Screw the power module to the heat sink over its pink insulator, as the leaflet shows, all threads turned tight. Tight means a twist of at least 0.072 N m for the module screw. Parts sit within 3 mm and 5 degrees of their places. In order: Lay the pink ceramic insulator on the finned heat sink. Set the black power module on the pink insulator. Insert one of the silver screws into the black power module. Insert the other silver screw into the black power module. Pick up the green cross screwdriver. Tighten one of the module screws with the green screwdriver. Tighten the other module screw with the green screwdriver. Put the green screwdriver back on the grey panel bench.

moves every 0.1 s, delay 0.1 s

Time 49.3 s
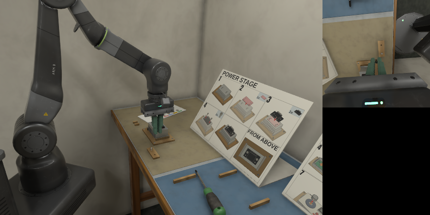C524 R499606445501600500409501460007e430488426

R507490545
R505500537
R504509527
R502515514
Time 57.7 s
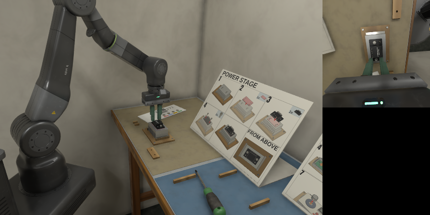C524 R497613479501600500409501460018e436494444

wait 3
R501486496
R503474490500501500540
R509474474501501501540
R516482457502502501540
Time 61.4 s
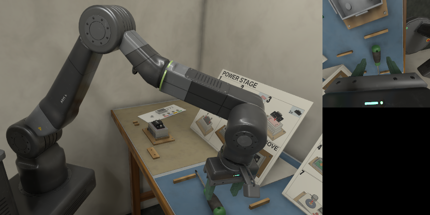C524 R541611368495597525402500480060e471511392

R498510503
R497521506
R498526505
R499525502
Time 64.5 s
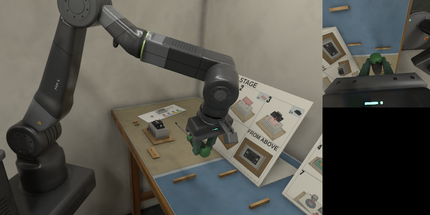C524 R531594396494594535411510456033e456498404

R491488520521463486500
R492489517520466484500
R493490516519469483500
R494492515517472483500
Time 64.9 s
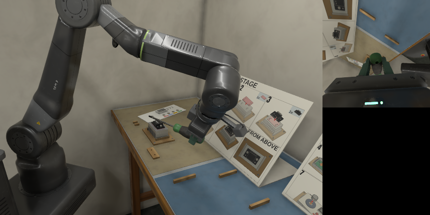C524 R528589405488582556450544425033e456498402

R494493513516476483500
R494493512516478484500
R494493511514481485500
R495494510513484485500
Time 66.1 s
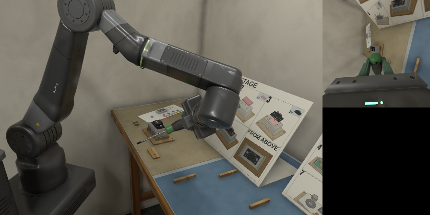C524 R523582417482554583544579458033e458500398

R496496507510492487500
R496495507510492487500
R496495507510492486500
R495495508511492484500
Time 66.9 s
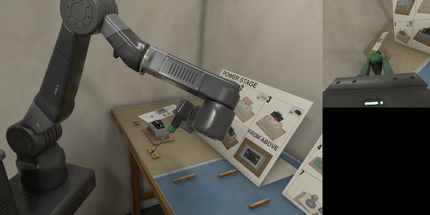C524 R519578423480533592583556497033e460502397

R494496511513493480500
R494496511513494480500
R494496511513495480500
R493496513513496480500
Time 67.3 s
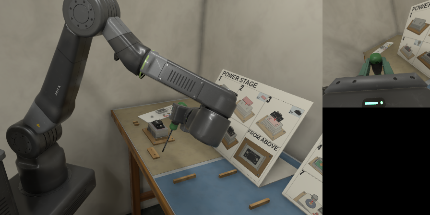C524 R517577428479521595595527515033e461503397

R491498517511496482500
R489501520509497486500
R490508519505499492500
R492515515
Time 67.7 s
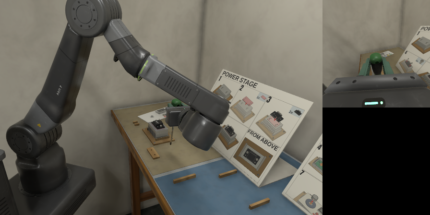C524 R514577435478511597598501522033e462503398

R495515509
R498513505
R499511503
R499510502499500499500
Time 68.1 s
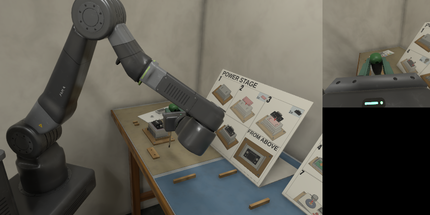C524 R512583439479511597598500521033e465504399

R498506501494500498500
R499505501488500497500
R500506502483500497507
R500506502480500496500
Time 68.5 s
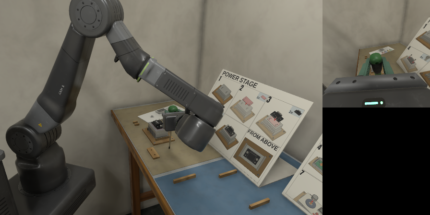C524 R512585439479521595598500522033e464503401

R499507502477500495500
R499507502475501494500
R499507502474501494500
R499506501474500495500
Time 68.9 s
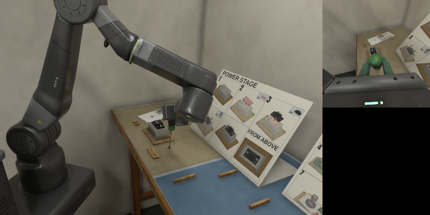C524 R512586439482553583598500522032e453497406

R499505500474500495507
R499504500474500495500
R499503500474500495500
R499503499475500495500
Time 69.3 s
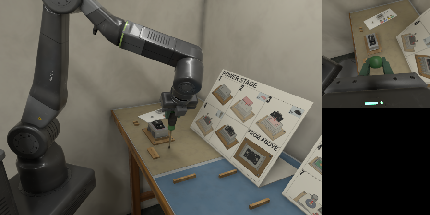C524 R512588439487581558598500522032e442491413

R499503499477500495500
R499503499479500495500
R499503499482501496500
R499503500485501497500
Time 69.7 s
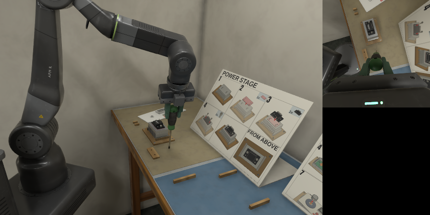C524 R512588438494595529597499522032e434489419

R500503500491500498500
R500502500
R499498499
R499493498
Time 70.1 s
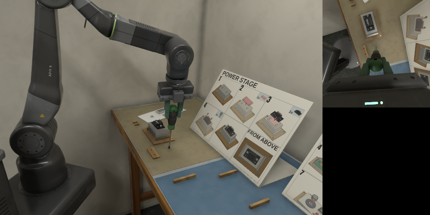C524 R512588438496598519598500522031e432488420

R499488498499500500500
R500488498
R499492499
hold
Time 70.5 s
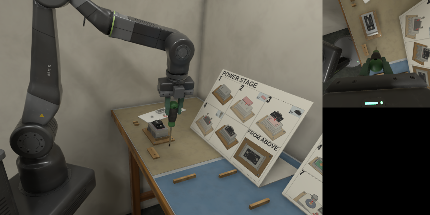C524 R513584437496598518598500522031e431488420

R499499500
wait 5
R498500499
hold
R499499500
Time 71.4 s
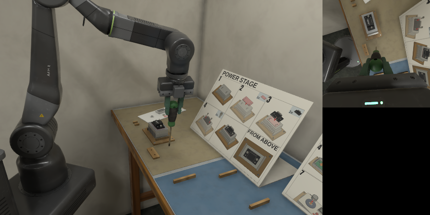C524 R512584436496598518598500522031e430488420

hold
R499492501500499500490
R499480501500496499500
R496470506499487499500
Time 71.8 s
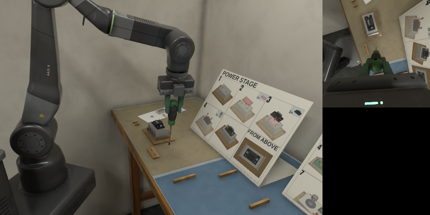C524 R512582437496598518597500523031e430488420

R492467516497473499500
R490472524496463498500
R489480528496460497500
R488486529497459497500
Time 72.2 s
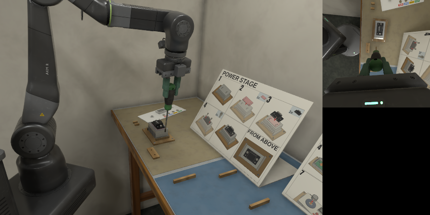C524 R509569444492599511578500562031e426487421

R489490530498459497500
R489493530498459496500
R489494531499459496500
R489494533500460496500
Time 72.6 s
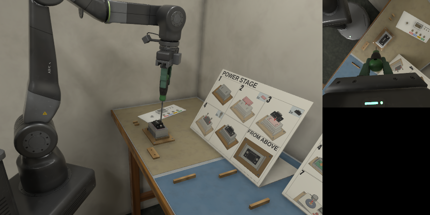C524 R505566457493600502527500596031e424487424

R488495535500460496500
R488498536501464496500
R488501534501472497500
R491506526501482498500
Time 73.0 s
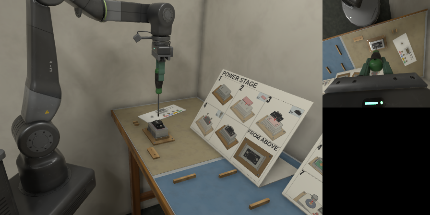C524 R500564473499600500471500596031e422487428

R494513515
R497513505
R499506501
hold
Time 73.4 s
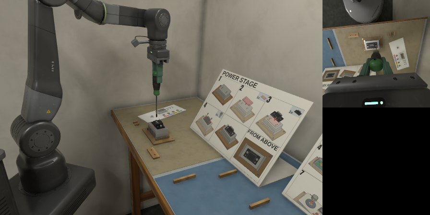C524 R498569479500600500461500592031e422487430

hold
R499499499
hold
hold
R499499499
hold
R499499499
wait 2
R499503499
R498508499
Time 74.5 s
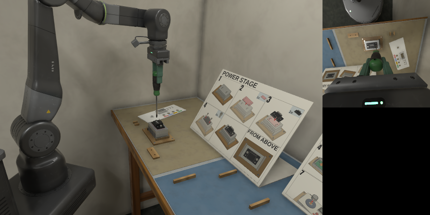C524 R498569478500600500461500592031e422487430

R498510499
R499508499500504500500
R499504499500524500500
R499501498500546500500
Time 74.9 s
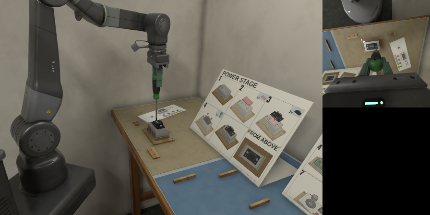C524 R498573478500600500468500595031e423487431

R499501498500556500500
R499501498500558500500
R498501498500558500500
R498501498500558500500
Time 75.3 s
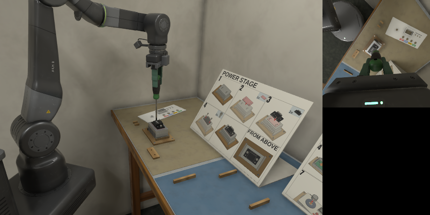C524 R498573478500600500547500588031e423487431

R498501498500559500500
R498501499500559500500
R497501500499558500500
R497501500499558500500
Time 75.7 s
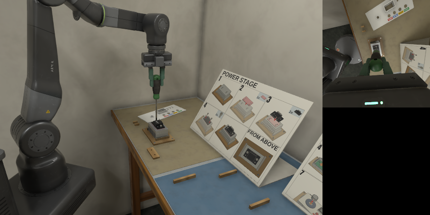C524 R497573477500600501598499520031e422487430

R497501500500559500500
R498501500500559500500
R498501500500558500500
R498501501500558500500
